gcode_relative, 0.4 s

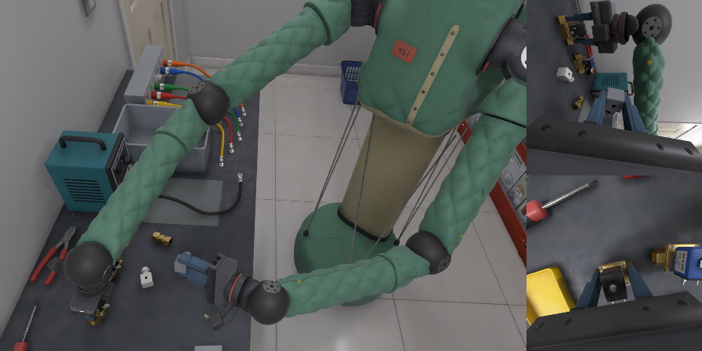R 1070 -292 41, 11 -17 -98, -84 -54 0, 45. L 900 -151 165, 23 -97 -8, -24 -14 96, 27. Camera 1147 204 940, -55 -38 -74, -62 78 7

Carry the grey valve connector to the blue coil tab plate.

T1 G91 G1 X0.1 Y-0.2 Z-1.5 A-0.3 B0.1 C0.0 S66.2
T2 G91 G1 X0.5 Y-0.1 Z0.2 A0.0 B0.0 C0.0 S0.1
